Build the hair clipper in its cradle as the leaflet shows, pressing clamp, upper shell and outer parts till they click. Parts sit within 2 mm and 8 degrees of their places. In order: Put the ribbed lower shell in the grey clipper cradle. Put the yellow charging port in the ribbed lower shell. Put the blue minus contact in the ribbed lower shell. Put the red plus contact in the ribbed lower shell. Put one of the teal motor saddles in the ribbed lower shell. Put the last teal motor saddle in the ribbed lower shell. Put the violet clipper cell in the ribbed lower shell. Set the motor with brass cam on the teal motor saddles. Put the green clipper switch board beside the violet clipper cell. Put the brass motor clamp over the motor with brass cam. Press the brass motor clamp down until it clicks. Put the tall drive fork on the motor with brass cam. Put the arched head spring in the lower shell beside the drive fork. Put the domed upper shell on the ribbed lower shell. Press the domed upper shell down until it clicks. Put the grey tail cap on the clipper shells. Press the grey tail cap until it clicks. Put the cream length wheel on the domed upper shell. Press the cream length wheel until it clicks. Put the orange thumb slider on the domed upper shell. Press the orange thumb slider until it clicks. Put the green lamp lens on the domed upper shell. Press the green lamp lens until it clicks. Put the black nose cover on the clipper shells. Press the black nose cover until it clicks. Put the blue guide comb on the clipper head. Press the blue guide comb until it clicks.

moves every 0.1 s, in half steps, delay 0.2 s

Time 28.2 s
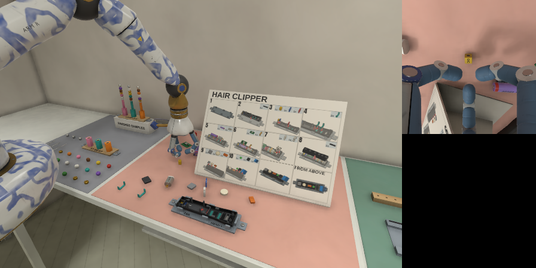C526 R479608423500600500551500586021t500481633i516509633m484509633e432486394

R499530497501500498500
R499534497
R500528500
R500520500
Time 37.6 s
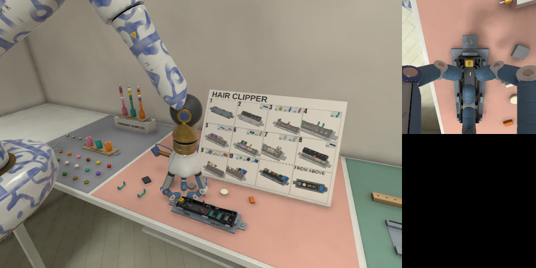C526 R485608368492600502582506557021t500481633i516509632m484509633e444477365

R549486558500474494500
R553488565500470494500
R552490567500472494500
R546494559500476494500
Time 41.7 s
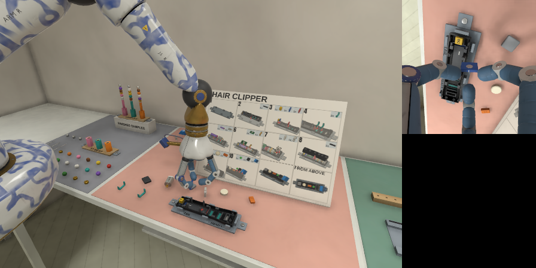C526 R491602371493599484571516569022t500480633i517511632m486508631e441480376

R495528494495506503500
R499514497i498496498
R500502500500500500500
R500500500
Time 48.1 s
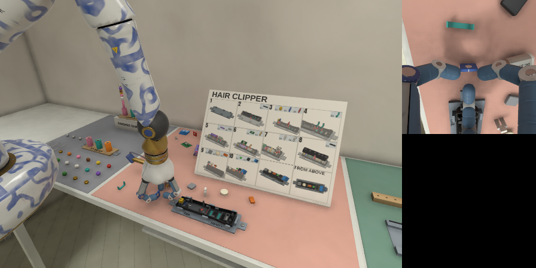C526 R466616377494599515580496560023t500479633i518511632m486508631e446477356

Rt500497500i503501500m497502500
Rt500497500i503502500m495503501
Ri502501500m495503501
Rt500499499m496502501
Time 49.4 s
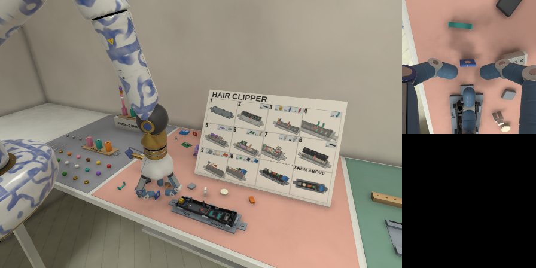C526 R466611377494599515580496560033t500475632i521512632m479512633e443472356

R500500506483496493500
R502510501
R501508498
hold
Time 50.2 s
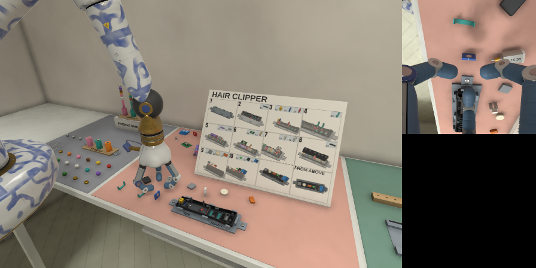C526 R466607377500600500577500563033t500475632i521512632m479512633e435469371

R501534498
R498528499500504500500
R498520499
R500514500
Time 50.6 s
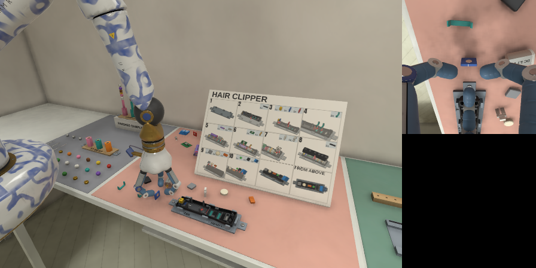C526 R466612377500600499582500557033t500475632i521512632m479512633e437473373

hold
hold
hold
Rt500503500i498499500m502498500
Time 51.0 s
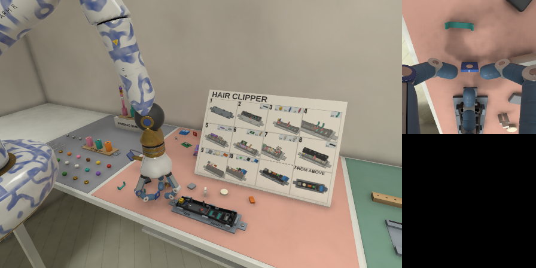C526 R466615376500600499583500556033t500475632i521512632m479512633e439475373

Rt500505500i496497500m504497500
Rt500505500
Rt500504500i496498500m504498500
Rt500499499i499500499m501500499
Rt500501498i496497497m503499498
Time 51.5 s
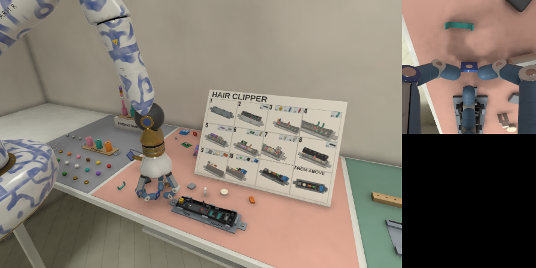C526 R466615376500600499583500556026t500479633i518511633m482510633e439475373

Ri497497497
R500496500t500503499m503498499
R500488500i498497499
R503472499
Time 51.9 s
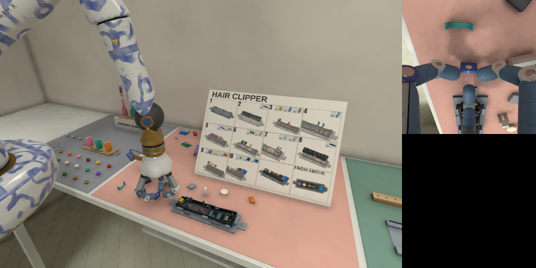C526 R466615376500600499583500556023t500478632i517511632m485509631e439475373

R510458495497500503500i498496499e472476510
R531450487491500508500
R553450479484498512500
R570468470477498514500
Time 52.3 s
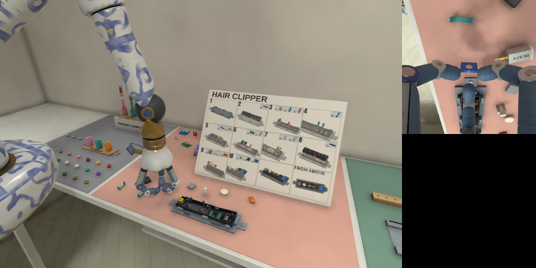C526 R467608376499600498583502556022t500479632i517511632m487508631e436472373

R578488466474498515500
R568508471477500514500
R553520477482500509500
R531528487490500505500
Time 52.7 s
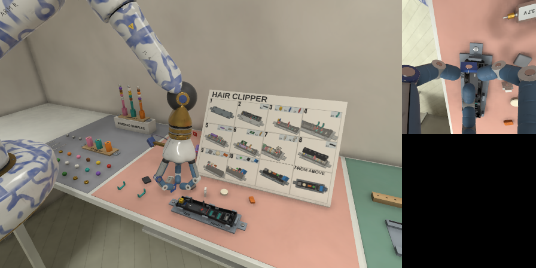C526 R482603369489598482581520556022t500479632i517511633m487508631e436477379

R512528495
R501516498
hold
R500500500
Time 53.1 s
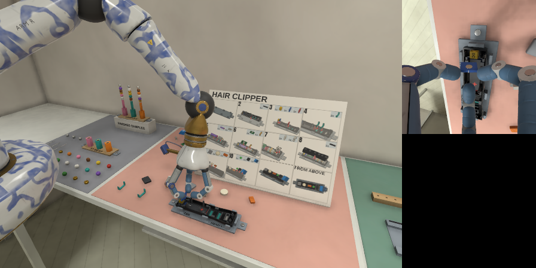C526 R488608366485596476580526554022t500479632i517511633m487508631e442487382

hold
R499500502501498498500
R499500502500492494500
R501500503501488492500
R501504503500492494500
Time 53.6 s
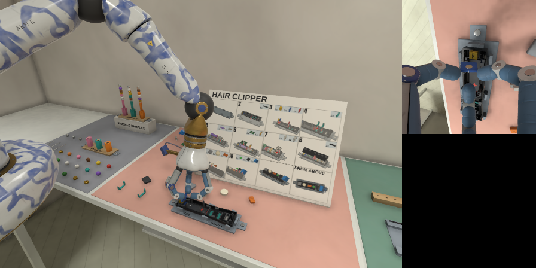C526 R487608366485596476580526555022t500479632i517511633m487508631e442487382

R499508502
R498510499
R500508500i498495498
R500504500
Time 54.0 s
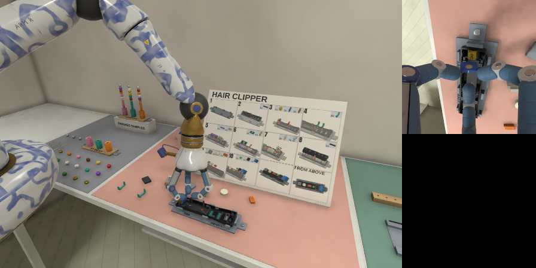C526 R488609367491597476578522559022t500479632i517511633m487508631e441486383

R500502500
hold
R499500502
R499500504
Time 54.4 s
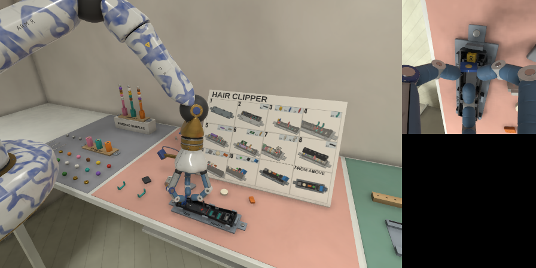C526 R488611367491597476578522559022t500479633i518510633m487508631e441487383

R499500504
R501500504
R501500504503500499500
R500500500509500497500
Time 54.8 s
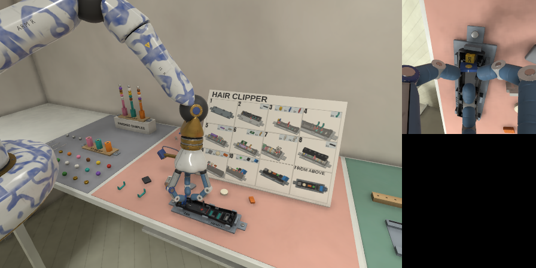C526 R488611367491597476578522559022t500479633i518510633m487508631e441487383

R497498495517500493500
R497500495520500490500
R497500497519500492500
R499502497512500495500
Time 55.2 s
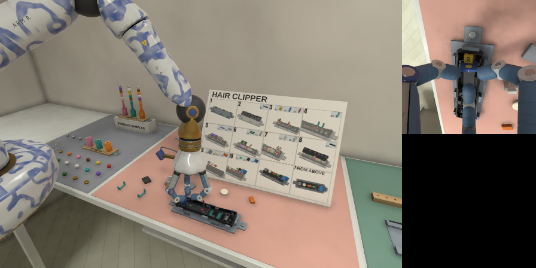C526 R487611367495599484578514560022t500479633i518510633m487508631e442485380

hold
R500502500503500499500
R500502500505500497500
hold
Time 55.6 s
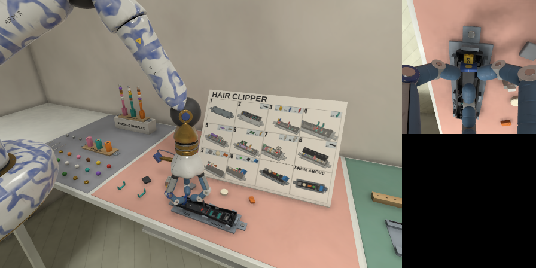C526 R487611367498600491579507561022t500479633i518510633m487508631e443481373

hold
hold
R501502498506502500500
R499502496513504500500
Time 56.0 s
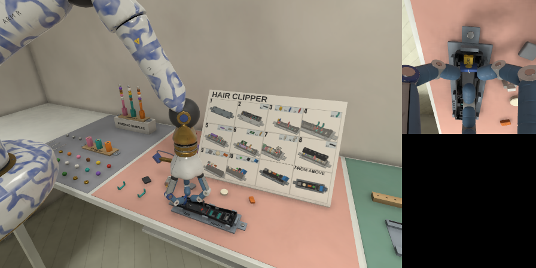C526 R487612367499600493579505561022t500479633i518510633m487508631e444481372

R499502496513504498500
R501504498509502499500
R500506500506502500500
R500506500
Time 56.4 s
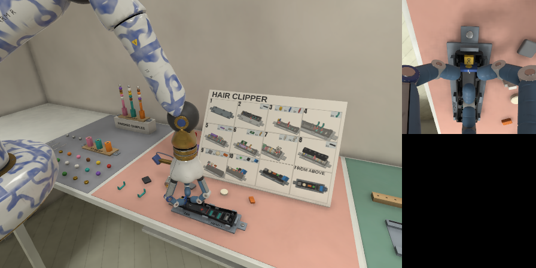C526 R487612367500600500580500560022t500479633i518510633m487508631e445480366

hold
hold
hold
Rt500501499i499498499
Rt500499500i499500500
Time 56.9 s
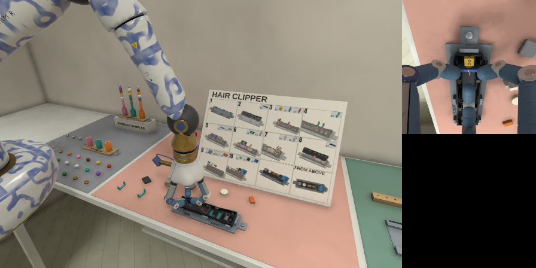C526 R487613367500600502581499559022t500479633i518510633m487508631e447480364

Ri501501500m499501500
Rt500498500i502501500m498501500
Rt500496500i504502500m494504501
Rt500497500m493504501
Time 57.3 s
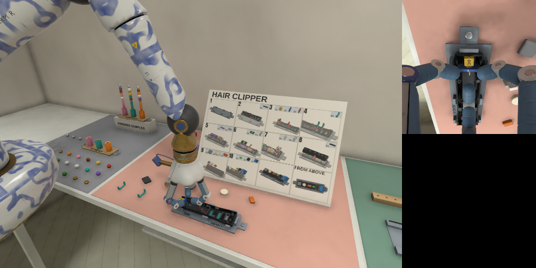C526 R487613367500600502581499559023t500478633i518511633m486508631e446480364

Rt500499500m494503501
Rm497502501
R498490508499498497500
R491472520499492497500
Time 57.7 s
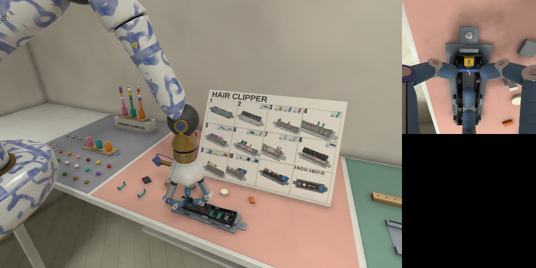C526 R487613367500600502581499559033t500475633i521512633m480512632e447480364

R483464547497486495500
R473468578497478491500
R466472600495470488500
R461474616496464486500
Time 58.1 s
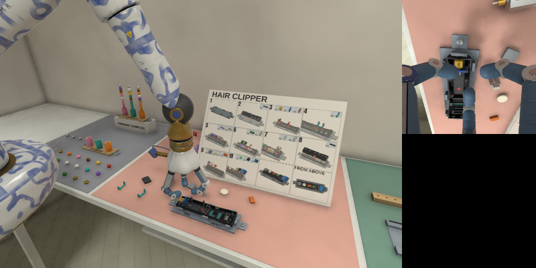C526 R485608374503600501576497565033t500475633i521512633m479512632e442476367

R466478621497462484500
R469482624497462484500
R476484627499462483500
R485486625501462484500
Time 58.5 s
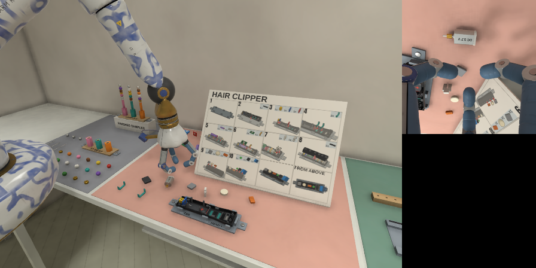C526 R478603399513599500556492583033t500475633i521512633m479512632e430472382

R495488627503462484500
R504494625502462486500
R514498628505462485500
R521502624507464485500
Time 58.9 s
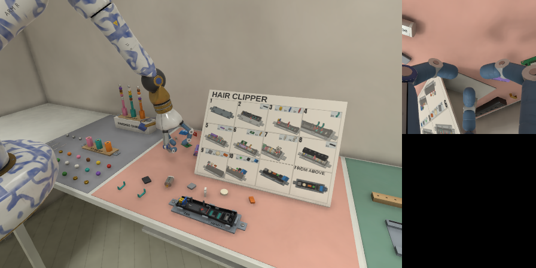C526 R476600422523597505533488594033t500475633i521512633m479512632e420474394

R526502622506464487500
R533504622506464487500e511558533
R535506620508466488500
R536508617510466488500
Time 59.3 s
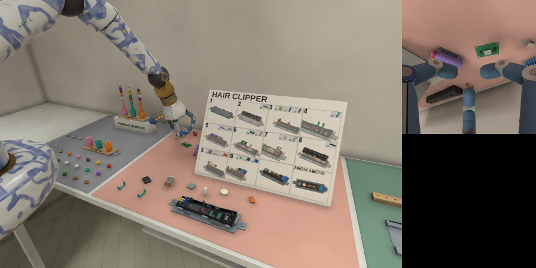C526 R480600450530594515504483599033t500475633i521512633m479512632e418483403

R536508604510470488500
R532510586507474490500
R523516560506482494500m499500500
R518522537505490497500
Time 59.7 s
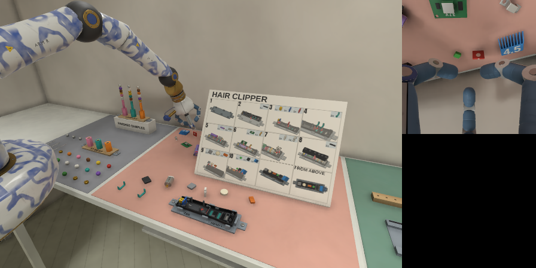C526 R488602477532591528477479595033t500475633i521512633m479512632e423498408

R512520516504494499500
R505510504
hold
hold
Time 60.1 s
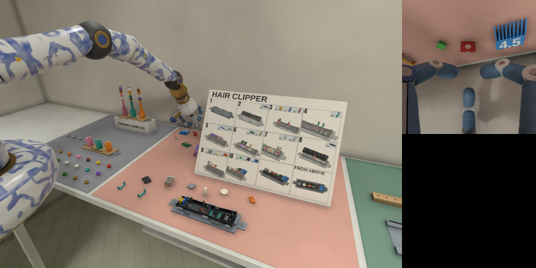C526 R491606484531589532469477592034t500475633i521512633m478512632e426509409

R503516499501504498500
R503532499501508498500
R501534498
R501528498
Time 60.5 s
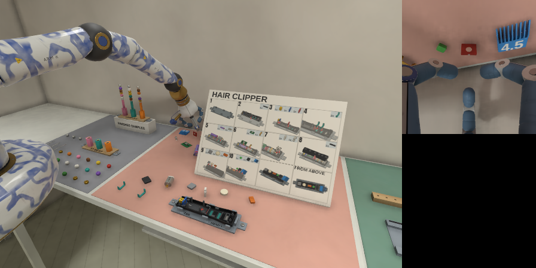C526 R491608484533589532471477593034t500475633i521512633m478512632e426510409

R501520498
R500516500
hold
hold
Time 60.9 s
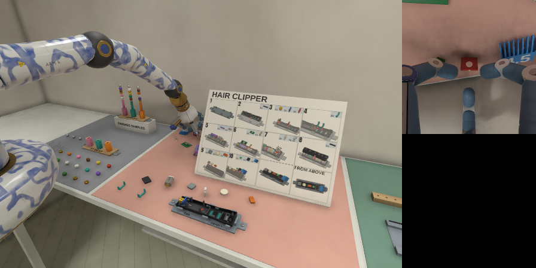C526 R491614484533589532472477593034t500475633i521512633m478512632e426515410

hold
Rt500505500i495497500m504498500
hold
Rm504498500
Rt500499500i499500499m501500500
